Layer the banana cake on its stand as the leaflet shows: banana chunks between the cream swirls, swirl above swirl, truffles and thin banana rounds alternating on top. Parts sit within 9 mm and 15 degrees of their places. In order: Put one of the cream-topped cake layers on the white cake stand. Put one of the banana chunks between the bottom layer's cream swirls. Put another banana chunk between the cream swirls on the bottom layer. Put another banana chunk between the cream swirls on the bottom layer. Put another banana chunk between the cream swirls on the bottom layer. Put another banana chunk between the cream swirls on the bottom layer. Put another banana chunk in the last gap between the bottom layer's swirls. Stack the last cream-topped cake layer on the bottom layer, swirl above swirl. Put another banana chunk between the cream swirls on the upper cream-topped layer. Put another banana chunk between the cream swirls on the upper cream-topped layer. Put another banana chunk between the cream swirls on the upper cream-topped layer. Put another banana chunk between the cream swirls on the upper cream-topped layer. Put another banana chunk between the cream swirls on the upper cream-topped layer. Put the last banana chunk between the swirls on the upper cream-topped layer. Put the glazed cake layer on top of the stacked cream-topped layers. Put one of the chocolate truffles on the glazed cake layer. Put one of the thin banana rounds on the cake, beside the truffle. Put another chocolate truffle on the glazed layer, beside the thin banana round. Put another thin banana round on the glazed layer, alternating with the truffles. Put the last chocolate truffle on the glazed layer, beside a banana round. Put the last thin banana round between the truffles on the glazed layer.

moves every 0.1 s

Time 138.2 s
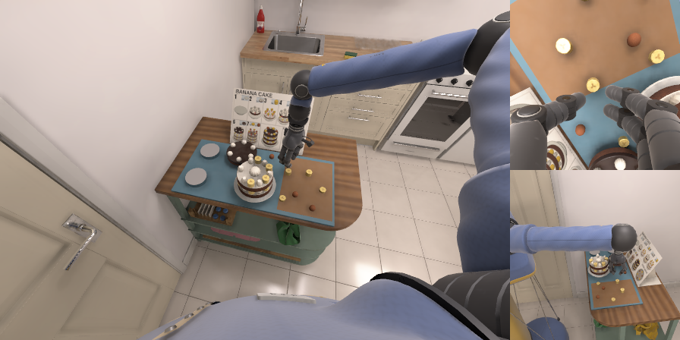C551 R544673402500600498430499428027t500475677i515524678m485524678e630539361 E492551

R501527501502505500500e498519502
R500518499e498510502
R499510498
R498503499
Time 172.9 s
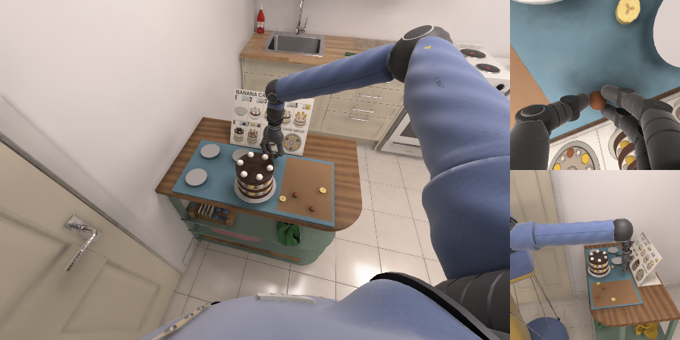C551 R525690429500600500427500569015t500481676i515518677m485519678e600548374 E492551

R498459496m500494498
R494451494t500506498e504472497
R491449490e501470497
R488449486e499471497
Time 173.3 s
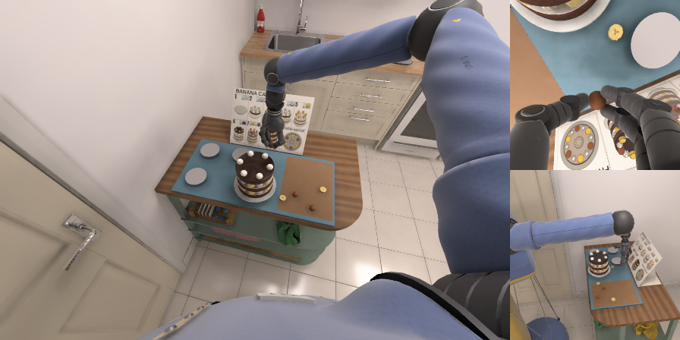C551 R523667426500600501427499569015t500481676i515518678m485519678e604534372 E492551

R484451482
R480454477
R477460473
R473465469
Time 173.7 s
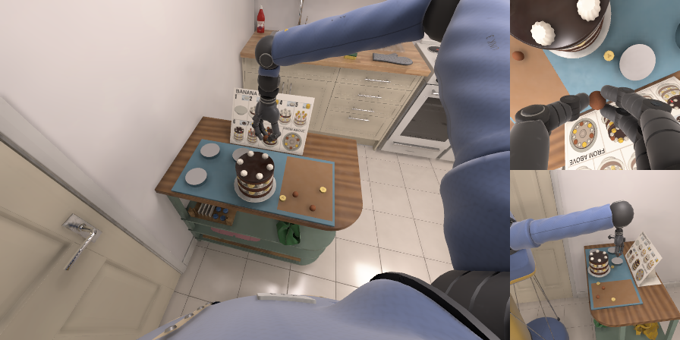C551 R515650418500600501427499569015t500481676i515518678m485519678e604523370 E492551

R470471465e487485501
R467477463e485487502
R467485461e482493504
R468491463e481498505
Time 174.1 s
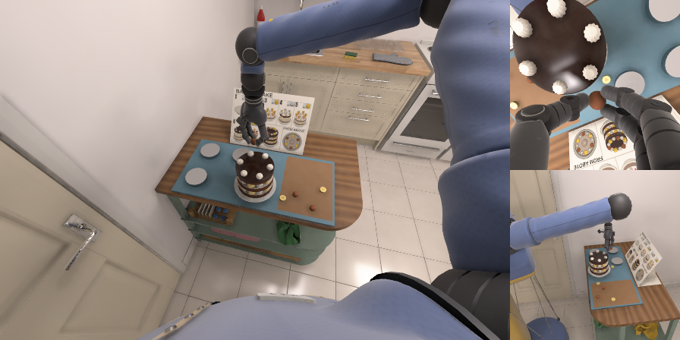C551 R502640402500600501427500569015t500481676i515518678m485519678e598517371 E492551

R473498468e483502505
R479503474e485505505
R485504482
R490505488
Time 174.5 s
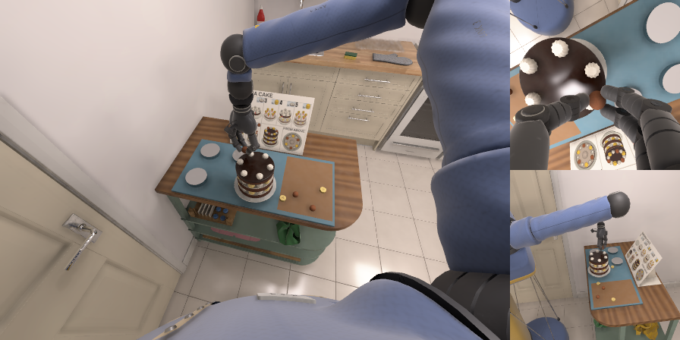C551 R492641391501600500427500568015t500481676i515518678m485519678e591518373 E492551

R495504494
R498501497
hold
hold
hold
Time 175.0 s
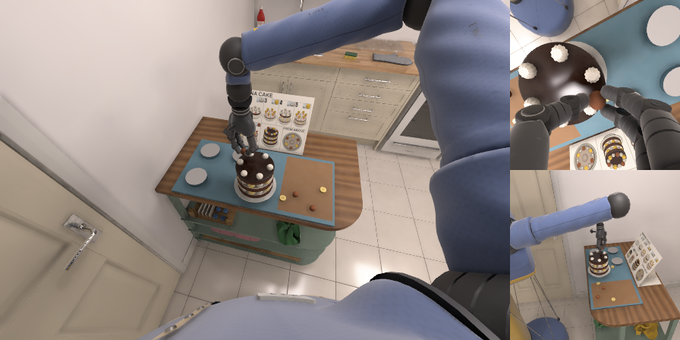C551 R492642390500600500427500569015t500481676i515518678m485519678e591519373 E492551

R499503498
R499508498
R499510498
R499510498500500501500
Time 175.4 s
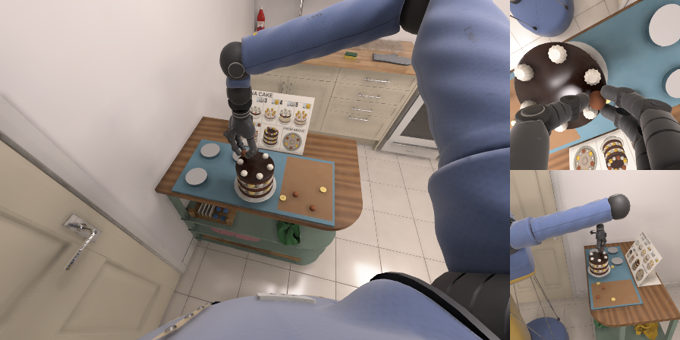C551 R492645389500600500427501569015t500481676i515518678m485519678e590521374 E492551

R499508499
R499504499
R499501498
hold
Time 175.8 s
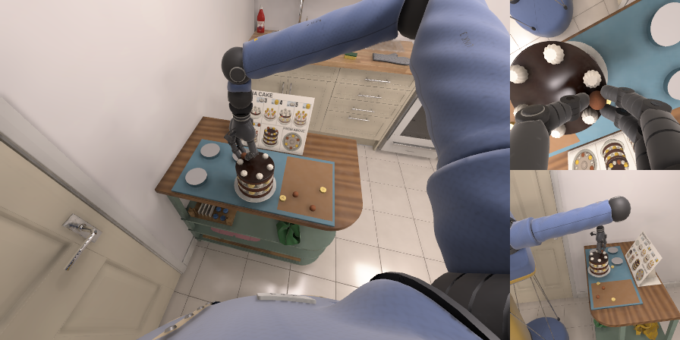C551 R491648389500600500427500569015t500481676i515518678m485519678e591523374 E492551

hold
hold
Rt500503499i500498499m500498499
Rt500501500i500499500m500499500
Rt500498500i500502500m500501500
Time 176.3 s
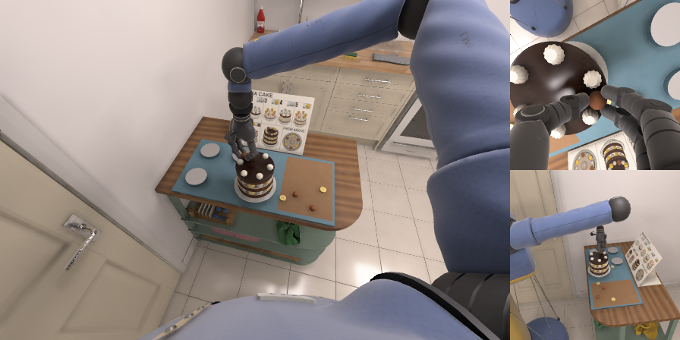C551 R492648389500600500427500569016t500481676i515518678m485519678e591523374 E492551

Rt500497500i500503500m500503500
Rt500496500i500504500m500504500
Rt500493500i500509500m500508500
Rt500493500
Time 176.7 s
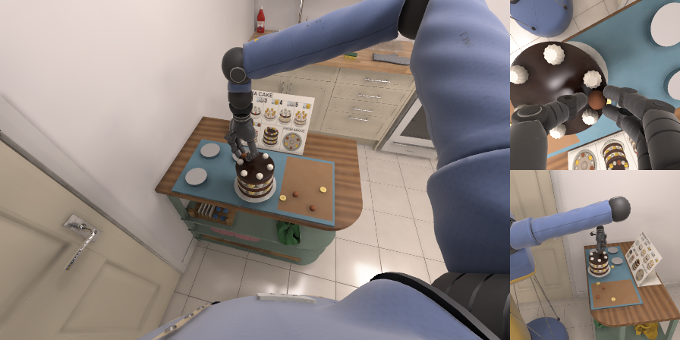C551 R492648389499600500427500569023t500477676i515521678m485523678e591523374 E492551

hold
hold
hold
R499496499
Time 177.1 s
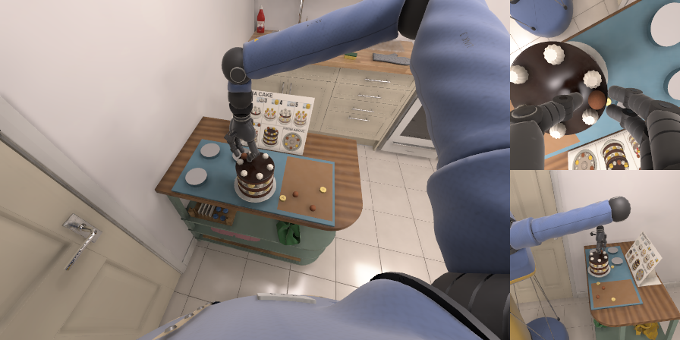C551 R492648389500600500427500569035t500471676i515528678m485528678e591523374 E492551

R499490499500500499500
R500481499e501486497
R501471498e503476494
R512468497e510465489
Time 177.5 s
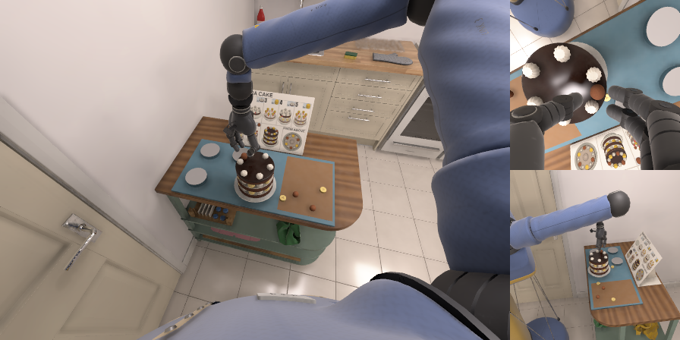C551 R492641389500600500427500569035t500471676i515528678m485528678e591516373 E492551

R530473495e528468484
R544484492e542486483
R551498492e547501484
R551508492e546507485
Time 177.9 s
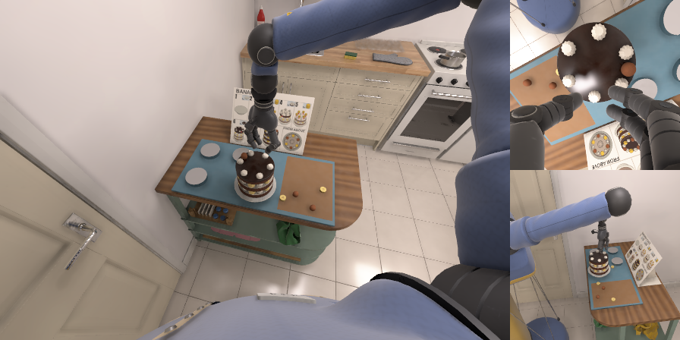C551 R512634387500600500427500568035t500471676i515528678m485528678e607508366 E492551

R549512492500499499500e543511485
R548516492500499499500e542514484
R547518491e543515482
R546519491e543519481
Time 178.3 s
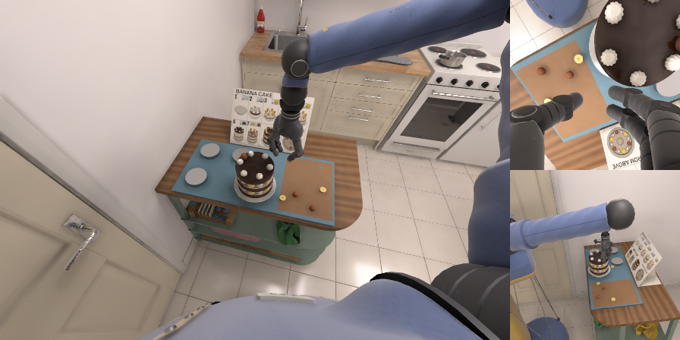C551 R534643383500600500426500568035t500471676i515528678m485528678e627513358 E492551

R546522492e543526480
R546524492500499499500e541526479
R545525492e538522478
R543526492e534519478
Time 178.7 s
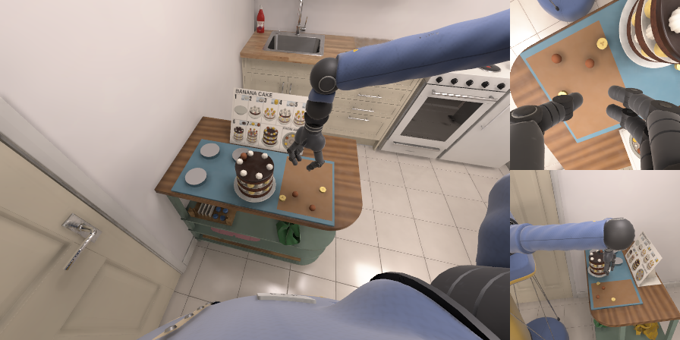C551 R554654381500600500426500567035t500471676i515528678m485528678e644523349 E492551

R541529492500499500500e533521477
R540531493e530521477
R540532493e527521478
R536533494e522521481
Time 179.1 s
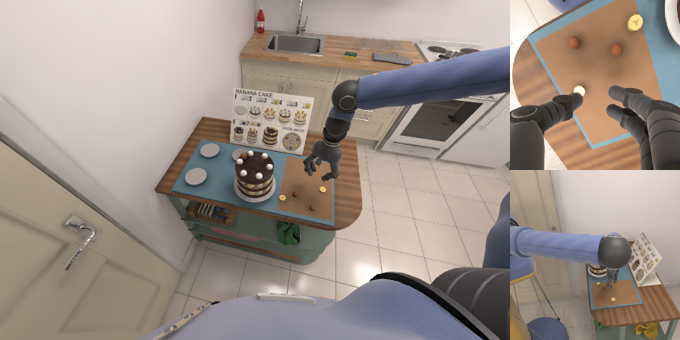C551 R572669378500600500425500566035t500471676i515528678m485528678e657532339 E492551

R530534494
R522532495
R514527497e512526490
R507520498e508528493
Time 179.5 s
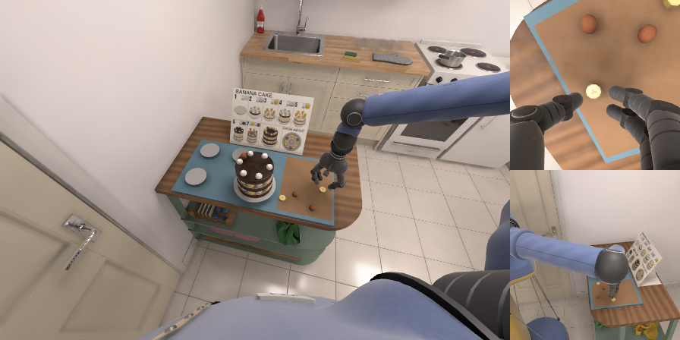C551 R581681377500600500425500566035t500471676i515528678m485528678e663541334 E492551

R503513498
R500506498501499500500e503512497
R499501499
hold
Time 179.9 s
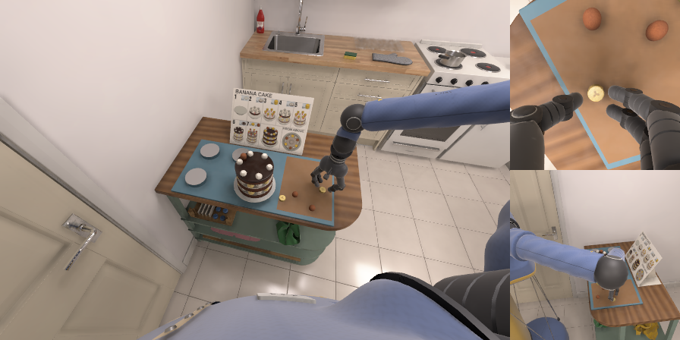C551 R582686377500600500425500566035t500471676i515528678m485528678e664547333 E492551

hold
hold
R500503499t500497500i500502500m500502500
R500508499
R499512499499500500500
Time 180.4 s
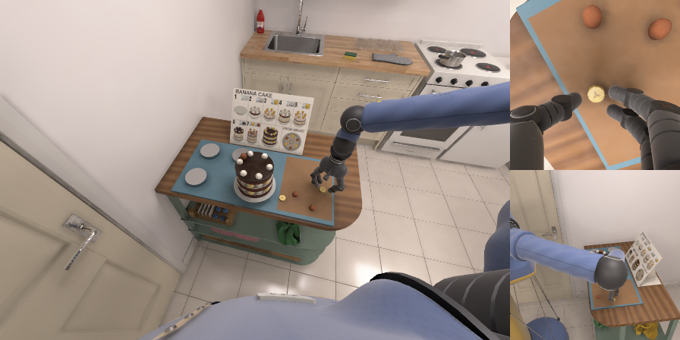C551 R582688377500600500425500566038t500469676i515529678m485530678e664548333 E492551

R499512499
R499509499
R499504499
R499500499
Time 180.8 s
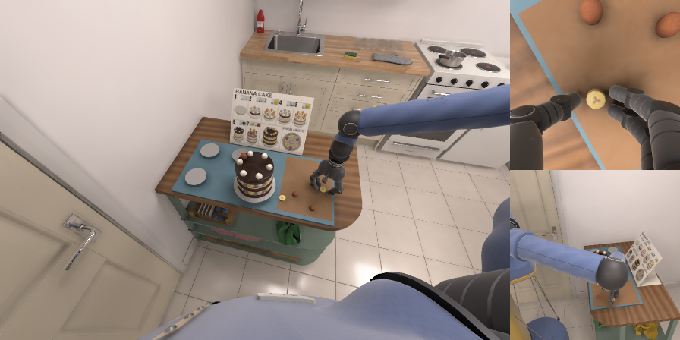C551 R582693377500600499425501566040t500468676i515530678m485530678e663550334 E492551

R499499499
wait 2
Rt500503500i500496500m500496500
Rt500511500i500489500m500488500
Ri500489500
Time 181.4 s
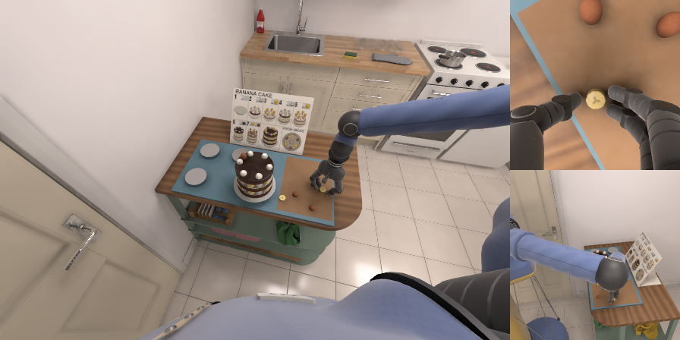C551 R582693377500600499425501566032t500472676i515526678m485526678e663550334 E492551

Rt500510500i500490500m500494500
Rt500501499i500499499
Rt500504498i500497498m500497498
Rt500505498i500496498m500495498
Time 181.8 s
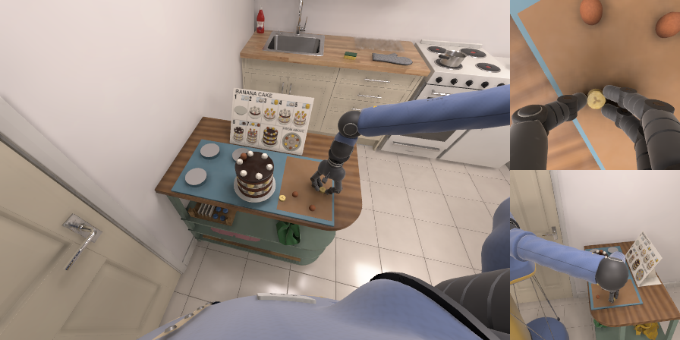C551 R582693377500600499425501566021t500477676i515521678m485521678e663550334 E492551

Rt500504499i500497499m500497499
R499497499t500505498i500497499m500497499
R499492498501500500500i500496499m500496499
R499486498
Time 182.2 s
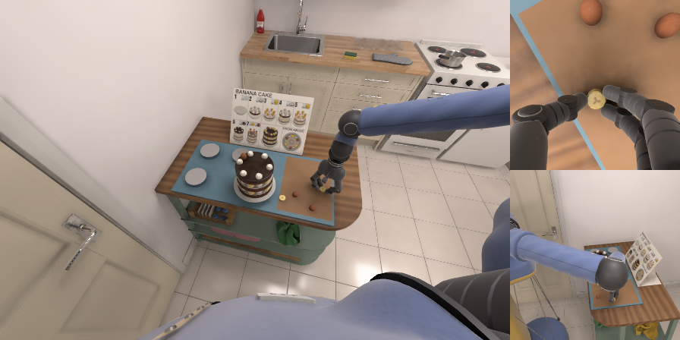C551 R582692377500600499425500566020t500478676i515520677m485520677e663550334 E492551

R497476499501499500500t500505499
R494466499500497500500e503485496
R488457499500493500500m500496499e500479499
R481451499500488500500t500507498i500495499m500495499e497477502
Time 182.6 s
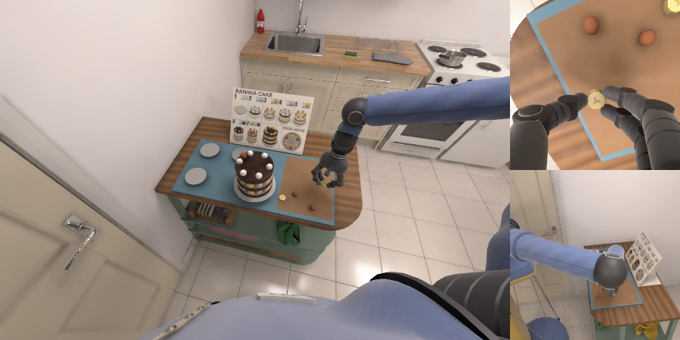C551 R579677377499600501421499561019t500478676i515520677m485520677e665543332 E492551

R473452499499486499500e490478510
R467456499499486499500i500494498m500494498e483479516
R461460499499486499500t500507497e479479520
R458463499499486500500e475479522
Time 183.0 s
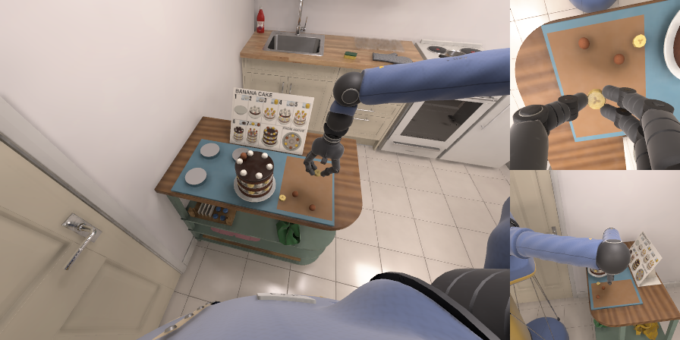C551 R566658377500600501410499543019t500478676i515520677m485519677e658533338 E492551

R454468498499486500500e470482525
R453471498500486499500e467482526
R451474498500486500500e465483525
R450477498499486500500e463484525
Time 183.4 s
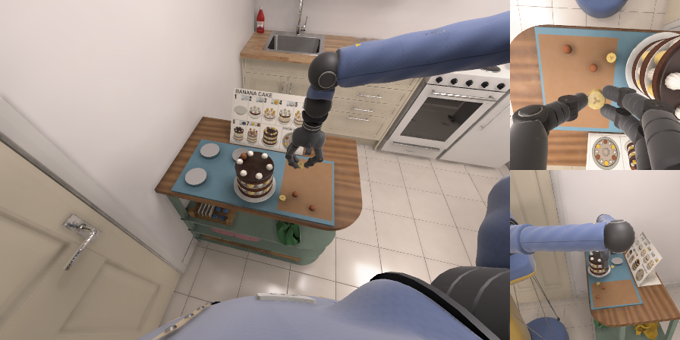C551 R546645376500600501403500523018t500478676i515519677m485519677e643524350 E492551

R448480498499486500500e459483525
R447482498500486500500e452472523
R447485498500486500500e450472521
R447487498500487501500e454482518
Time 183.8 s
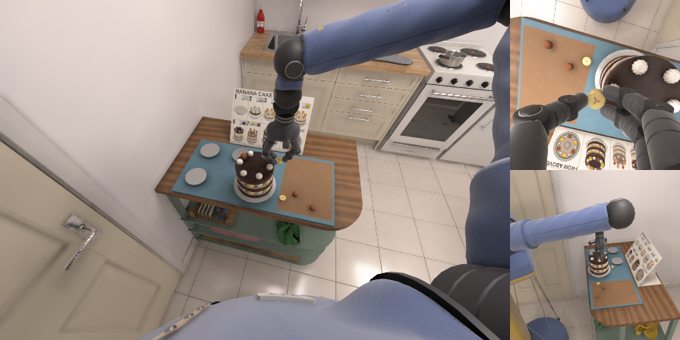C551 R523638376500600501400500501018t500478676i515519677m485519677e621512361 E492551

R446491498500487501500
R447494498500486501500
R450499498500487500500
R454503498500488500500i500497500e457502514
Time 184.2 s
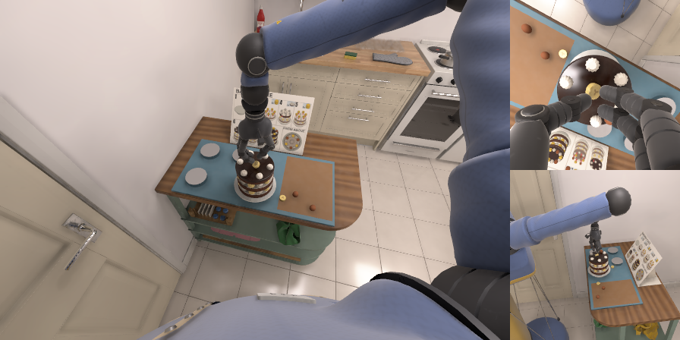C551 R500636375500600500402500481008t500484673i515515676m485514676e599510369 E492551

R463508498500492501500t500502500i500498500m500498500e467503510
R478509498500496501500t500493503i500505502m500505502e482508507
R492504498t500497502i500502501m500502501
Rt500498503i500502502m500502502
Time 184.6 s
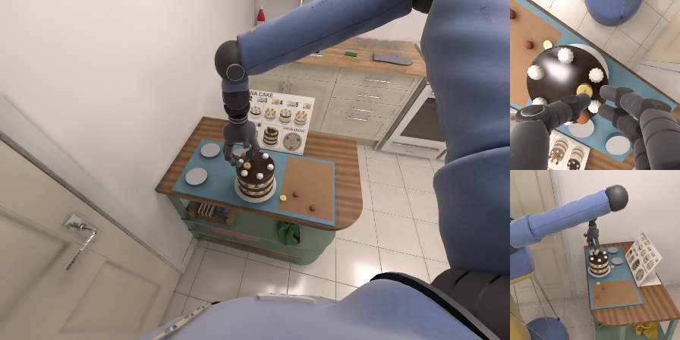C551 R490639375500600500404500473013t500481675i515517677m485516677e589511372 E492551

R500499499500500500500t500500501i500499500m500499500
Rt500503499i500497499m500497499
R498499499500498500500t500500498i500500499m500500499
R499499499501494500500t500493500i500507501m500507501
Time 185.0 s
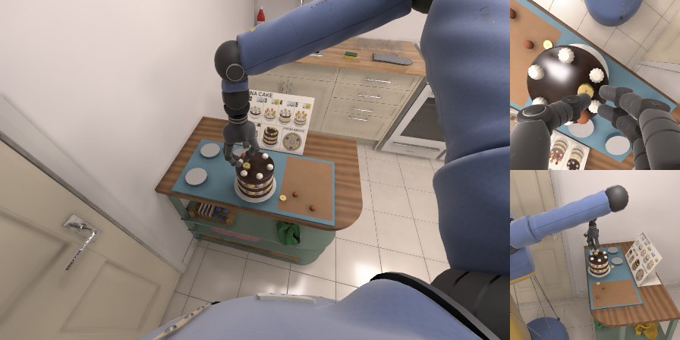C551 R490639375500600499404500472010t500483675i515515677m485515677e589511372 E492551

R500499499501488500500t500486501i500514501m500514501
R501499499500482500500t500487502i500514501m500514501
R501499499500476500500
R501499499500471500500e499493498
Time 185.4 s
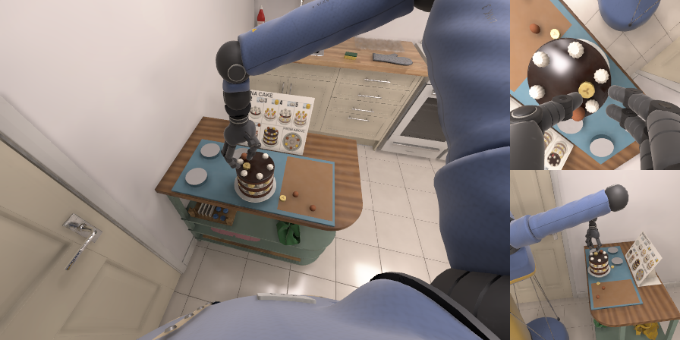C551 R490639375500600500415500447037t500469677i515529678m485529678e589510372 E492551

R500499499500469500500
R500499499500469500500
R501499499500469499500
R501499499500468499500e498492498
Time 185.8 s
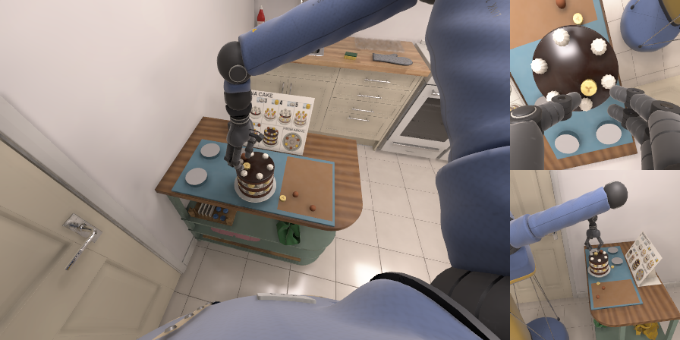C551 R491640375500600500449500414040t500468677i515531678m485530678e588507371 E492551

R500500499500468500500
R500499499500469500500
R501499500500469500500e499494498
R501500500500468500500
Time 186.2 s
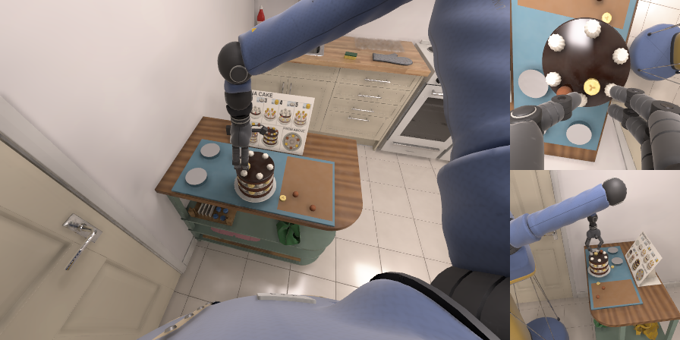C551 R492640376500600500496500400040t500468677i515531678m485530678e587503370 E492551

R500500499500468500500
R500499499500469500500e498494498
R501499499500469500500
R500499499500468500500
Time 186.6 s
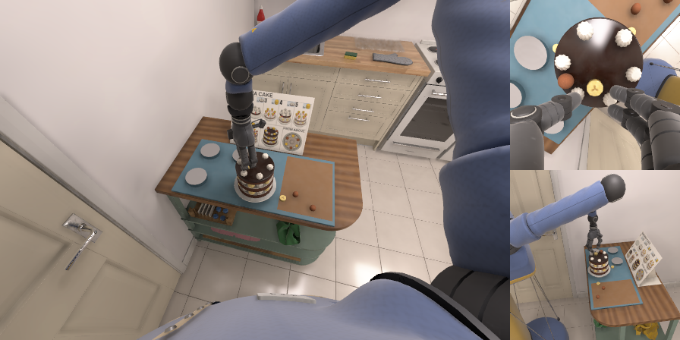C551 R492640376500600500544500410040t500468677i515531678m485530678e586500369 E492551

R501500499500468500500
R501500499500469500500e496493498
R500499499500469500500
R500498500500469499500
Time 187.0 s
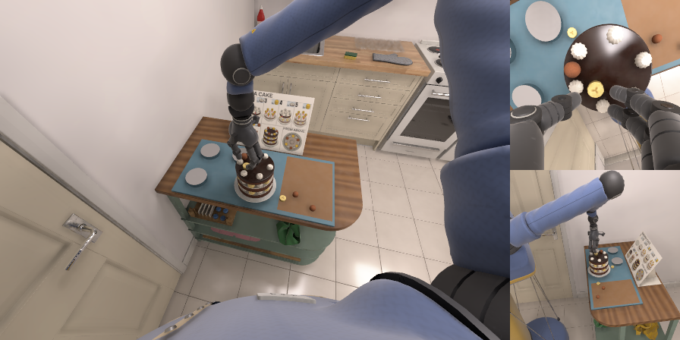C551 R493641376500600500581500441040t500468677i515531678m485530678e584496368 E492551

R501500499500468499500
R500500499500468500500e498494498
R500499499500470500500
R500499500500472500500
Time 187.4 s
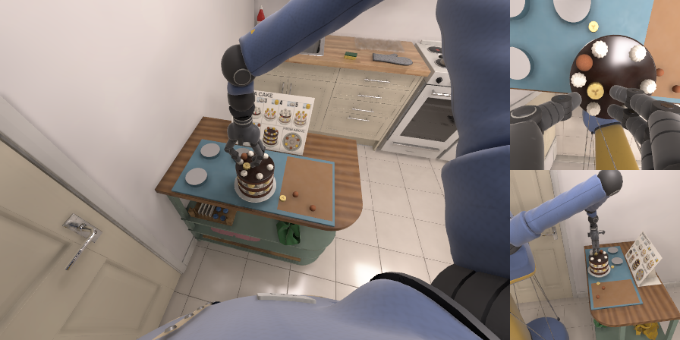C551 R493641376500600500599500486040t500468677i515531678m485530678e582493367 E492551

R500499499500477500500
R501500499500482500500e498495498
R500500499500487500500
R499499499500492500500
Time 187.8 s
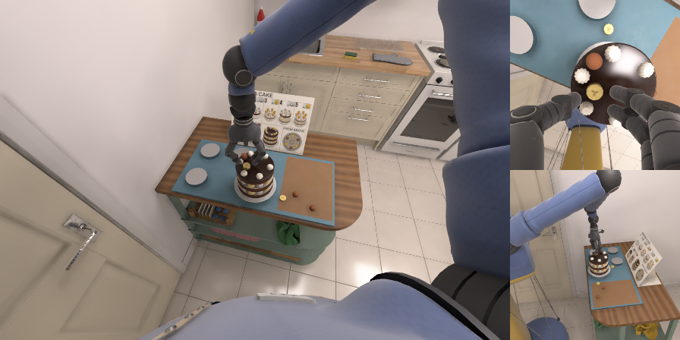C551 R494642376500600500599500515040t500468677i515531678m485530678e581490366 E492551

R500499499500496500500
R500499499
hold
hold
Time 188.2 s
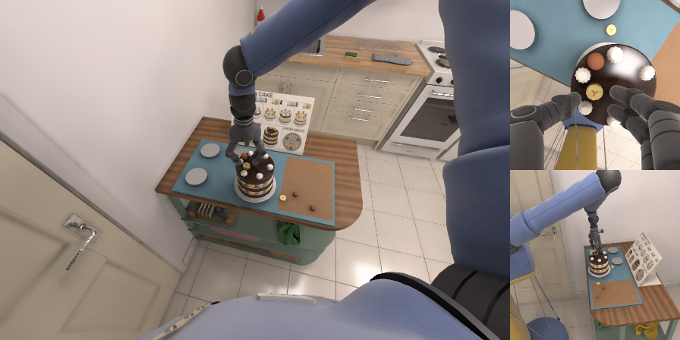C551 R494642377500600500598500519040t500468677i515531678m485530678e581490366 E492551

R498503500e503510504
R497508501e505520508
R498512501e507527510
R499513500e504523508
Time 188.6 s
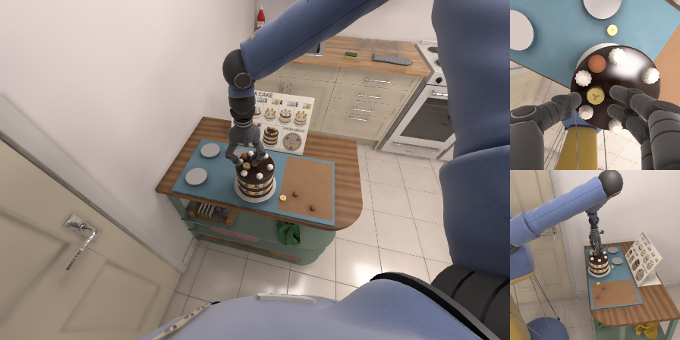C551 R494644377500600500598500519040t500468677i515531678m485530678e583497369 E492551

R499510499
R498505498
hold
hold
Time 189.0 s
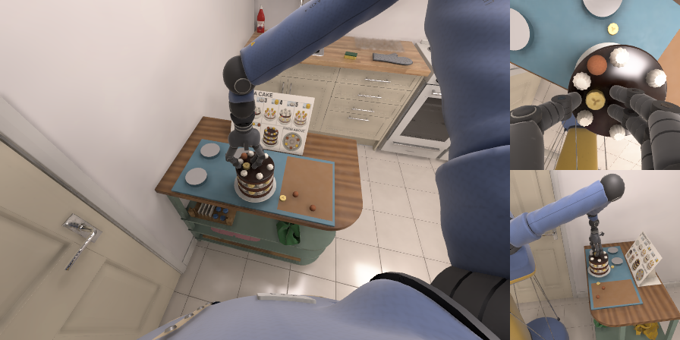C551 R493648377500600500598500519040t500468677i515531678m485530678e582500370 E492551

hold
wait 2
R499499499
R500500499
hold
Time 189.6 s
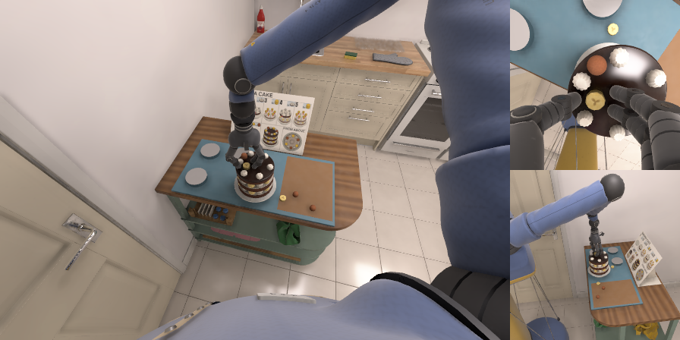C551 R494648377500600500598500519040t500468677i515531678m485530678e582500370 E492551

hold
hold
hold
Rt500509500i500492500m500492500
Rt500513500i500488500m500488500
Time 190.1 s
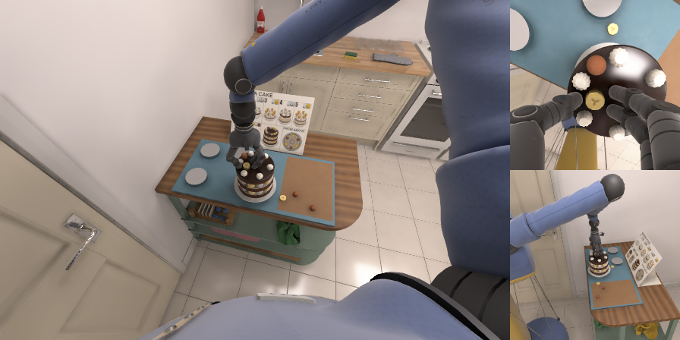C551 R494648377500600500598500519037t500470677i515529678m485529678e583500370 E492551

Rt500512500i500488500m500488500
Rt500503499i500498500m500498500
Rt500504498i500498499m500497498
Rt500508496i500497498m500494497
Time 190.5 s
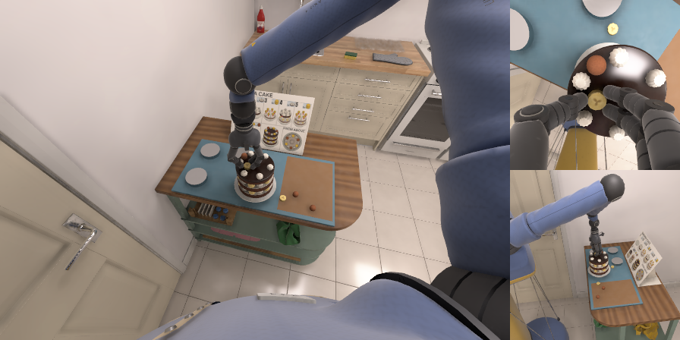C551 R494648377500600500598500519021t500479676i515521678m485522678e582500370 E492551

R499496499i500495498
R499490499t500508497i500495498m500493498
R498486498499503500500t500505499i500497499m500495499
R498485498499508499500
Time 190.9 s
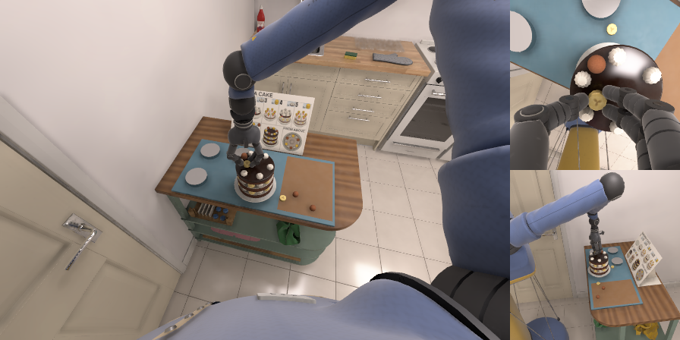C551 R493645377500600500599500517019t500480676i515520677m485522678e583499369 E492551

R498488499500516499500
R497493499501524500500
R497497498500529500500t500506498m500494498e504507502
R498499498500530500500t500507497i500496499m500493498
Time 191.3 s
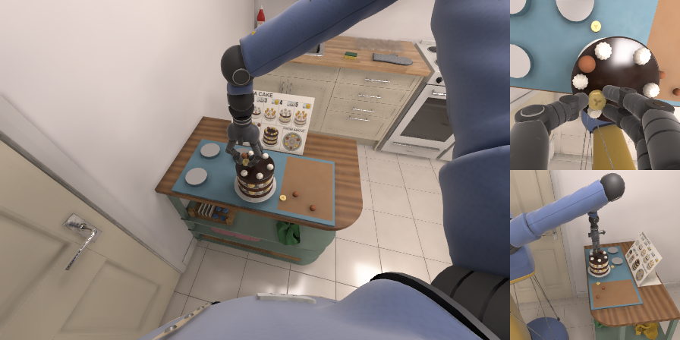C551 R493642377500600499597500477019t500479676i515520677m485522678e585499369 E492551

R497499498500530500500t500508497
R497498498500530500500
R497498498501530500500i500495499m500492498e502507502
R497498498501530500500
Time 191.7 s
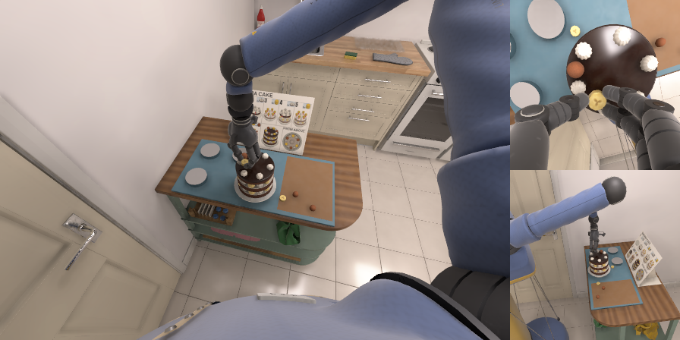C551 R492642377500600500577500436018t500480676i515520678m485522678e586502370 E492551

R496498497500530500500
R497499497500530500500
R498499498500530499500
R497499499500530500500e501507502
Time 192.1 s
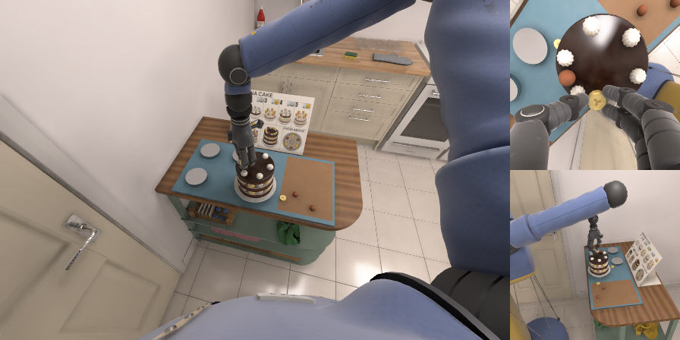C551 R491642376500600499540499408018t500480676i515520678m485521678e587506371 E492551

R497499498500530500500
R497498497500530500500
R497498498501530500500
R497499498501530500500
